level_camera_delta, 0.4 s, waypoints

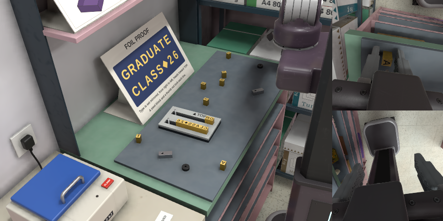R 683 631 1091, 0 100 0, 93 0 -35, 94. L 463 883 1397, 0 100 0, -52 0 -85, 30. Base. Camera 1783, -4 61 79, 100 7 0

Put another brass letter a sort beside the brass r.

R500500500500500500500 L500503499500500500470 B500500500
